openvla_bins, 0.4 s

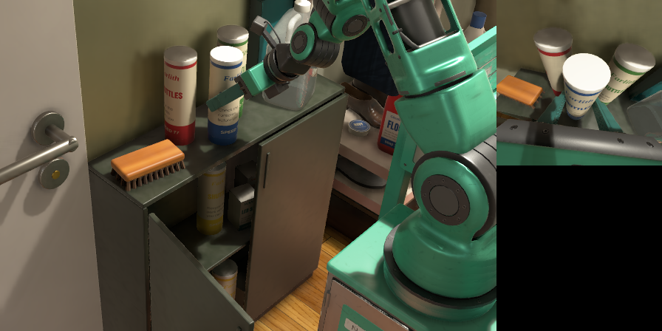R -48 -139 1452, -60 26 75, 62 -45 65, 61. Camera 1195, 7 -79 -61

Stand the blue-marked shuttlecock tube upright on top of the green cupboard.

128 128 128 128 128 128 158
